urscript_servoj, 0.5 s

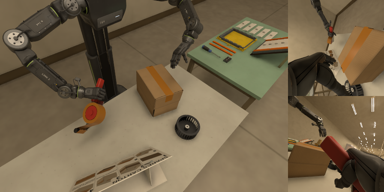R joints 32 82 -75 97 25 38 58, 435 -308 201, 26 65 -71, 73 35 59, 0, tips -6 18 101, 16 26 67, 6 25 67, -7 22 66, -16 23 65. L joints 95 30 -106 68 -43 51 81, 628 78 316, 40 -14 -91, 33 94 0, 81, tips 13 10 103, 18 -89 104, 3 -90 105, -10 -90 102, -23 -85 87. Torso joints 881. Base. Camera 963 -576 893, -42 46 -78, 71 70 4
servoj([0.5499, 1.4319, -1.3093, 1.6969, 0.4446, 0.6622, 1.0168]) # right
rq_move(255) # right
set_thumb([-0.006, 0.018, 0.101]) # right
set_index([0.016, 0.026, 0.067]) # right
set_middle([0.006, 0.025, 0.067]) # right
set_ring([-0.007, 0.022, 0.066]) # right
set_little([-0.016, 0.023, 0.065]) # right
servoj([1.6534, 0.5211, -1.8570, 1.1851, -0.7495, 0.8818, 1.4195]) # left
rq_move(0) # left
set_thumb([0.013, 0.010, 0.103]) # left
set_index([0.018, -0.089, 0.104]) # left
set_middle([0.003, -0.090, 0.105]) # left
set_ring([-0.010, -0.090, 0.102]) # left
set_little([-0.023, -0.085, 0.087]) # left
set_torso([0.881])
set_base([0.000, 0.000, 0.0000])

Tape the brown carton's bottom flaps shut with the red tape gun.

servoj([0.5820, 1.4697, -1.3734, 1.4756, 0.1780, 0.4972, 1.2658]) # right
set_thumb([-0.007, 0.023, 0.100]) # right
set_index([0.016, 0.025, 0.061]) # right
set_middle([0.006, 0.025, 0.060]) # right
set_ring([-0.007, 0.022, 0.060]) # right
set_little([-0.013, 0.023, 0.059]) # right
servoj([1.6531, 0.5228, -1.8569, 1.1863, -0.7494, 0.8818, 1.4187]) # left
set_thumb([0.013, 0.010, 0.104]) # left
set_index([0.017, -0.089, 0.104]) # left
set_middle([0.004, -0.089, 0.105]) # left
set_little([-0.023, -0.088, 0.085]) # left
set_base([0.000, 0.000, -0.0001])
